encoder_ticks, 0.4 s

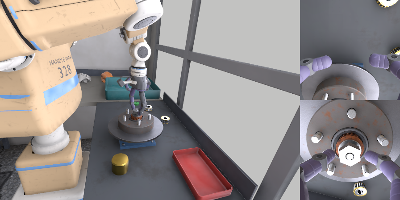R joints 113 -12 -106 86 -71 22 80, 341 3 141, 0 0 -100, -33 95 0, 42, tips 0 -29 146, 0 29 147. L joints 118 23 -114 109 -69 18 -4, 374 190 150, 0 0 -100, 100 2 0, 48, tips 0 33 131, 0 -32 131. Torso joints 486. Base. Camera 233 -570 427, 25 89 -38, 97 -24 8
3329,1917,840,3030,1245,2298,2954,42,0,-29,146,0,29,147,3386,2304,747,3287,1263,2255,2001,48,0,33,131,0,-32,131,486,0,0,2048

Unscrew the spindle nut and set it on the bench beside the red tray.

3334,1916,835,3033,1251,2302,3515,42,0,-30,146,0,29,147,3387,2304,747,3287,1263,2256,2002,48,0,33,131,0,-32,131,486,0,0,2048
